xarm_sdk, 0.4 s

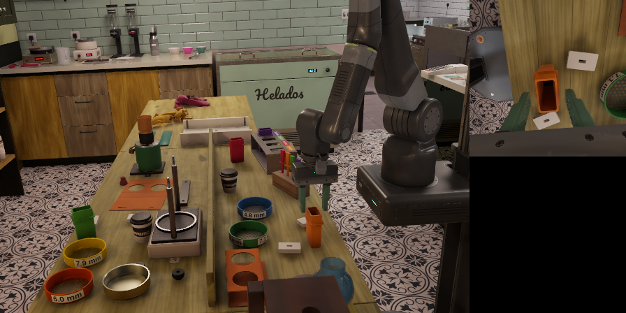R 355 113 113, 0 0 -100, 100 5 0, 48. Base. Camera 596 1199 657, -3 -94 -34, -100 5 -4
arm.set_servo_cartesian([354.6, 112.9, 112.9, -179.9, 0.2, 92.7])
arm.set_gripper_position(372)
base.move(0.0, 0.0, 0.0)

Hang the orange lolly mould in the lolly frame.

arm.set_servo_cartesian([354.1, 112.5, 97.0, -179.9, 0.2, 92.7])
base.move(-0.1, 0.2, 0.0)
